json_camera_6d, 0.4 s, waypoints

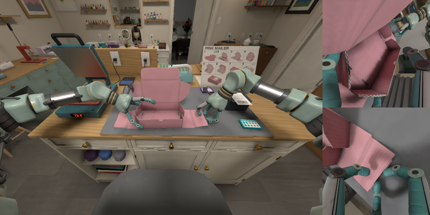R 228 49 588, -39 70 60, 92 28 26, 33, tips 0 -24 133, 20 15 133, -20 14 132. L -79 19 553, 85 37 38, 53 -60 -60, 142, tips 0 75 147, 71 -40 144, -72 -37 144. Base. Head 1 41. Camera 1310, 0 -75 -66
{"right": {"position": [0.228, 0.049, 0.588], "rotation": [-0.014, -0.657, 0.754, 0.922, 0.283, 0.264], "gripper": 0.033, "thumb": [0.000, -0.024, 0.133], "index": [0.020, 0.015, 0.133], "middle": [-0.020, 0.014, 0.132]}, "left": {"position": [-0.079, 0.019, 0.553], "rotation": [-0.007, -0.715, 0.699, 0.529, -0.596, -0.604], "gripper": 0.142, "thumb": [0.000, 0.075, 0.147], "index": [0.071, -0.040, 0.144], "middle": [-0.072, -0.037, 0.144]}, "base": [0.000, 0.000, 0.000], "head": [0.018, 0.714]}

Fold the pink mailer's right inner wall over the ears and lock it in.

{"right": {"position": [0.202, 0.023, 0.565], "rotation": [-0.016, -0.663, 0.749, 0.745, 0.491, 0.451], "gripper": 0.051, "thumb": [0.000, -0.031, 0.133], "index": [0.032, 0.014, 0.132], "middle": [-0.032, 0.014, 0.133]}, "left": {"position": [-0.079, 0.023, 0.556], "rotation": [-0.007, -0.712, 0.702, 0.529, -0.599, -0.601], "gripper": 0.127, "thumb": [0.000, 0.075, 0.146], "index": [0.012, -0.038, 0.144], "middle": [-0.012, -0.040, 0.143]}, "base": [0.000, 0.000, 0.000], "head": [0.018, 0.714]}
